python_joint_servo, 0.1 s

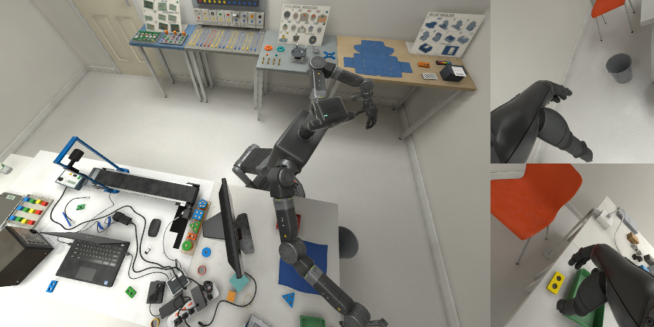R joints 61 43 -21 54 17 -79 45, 606 -592 99, -1 1 -100, 55 -84 -1, 65, tips 15 7 125, 24 86 126, 7 87 125, -10 40 66, -22 39 60. L joints 77 130 -72 124 123 -54 -38, 247 472 211, 0 0 -100, -91 42 0, 96, tips 15 12 123, 21 -106 124, 4 -106 125, -13 -107 122, -28 -104 102. Torso joints 221. Base. Camera 133 -589 1163, -30 36 -88, 81 58 -3
right.servo_j([1.064, 0.756, -0.363, 0.949, 0.305, -1.380, 0.778])
right.gripper.move(0.065)
right.move_thumb(0.015, 0.007, 0.125)
right.move_index(0.024, 0.086, 0.126)
right.move_middle(0.007, 0.087, 0.125)
right.move_ring(-0.010, 0.040, 0.066)
right.move_little(-0.022, 0.039, 0.060)
left.servo_j([1.342, 2.271, -1.264, 2.165, 2.153, -0.936, -0.658])
left.gripper.move(0.096)
left.move_thumb(0.015, 0.012, 0.123)
left.move_index(0.021, -0.106, 0.124)
left.move_middle(0.004, -0.106, 0.125)
left.move_ring(-0.013, -0.107, 0.122)
left.move_little(-0.028, -0.104, 0.102)
torso.move(0.221)
base.move(0.000, 0.000, 0.000)

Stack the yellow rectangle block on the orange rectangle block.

right.servo_j([1.061, 0.727, -0.372, 0.834, 0.254, -1.291, 0.829])
right.move_thumb(0.015, 0.006, 0.125)
right.move_ring(-0.010, 0.040, 0.065)
right.move_little(-0.021, 0.039, 0.059)
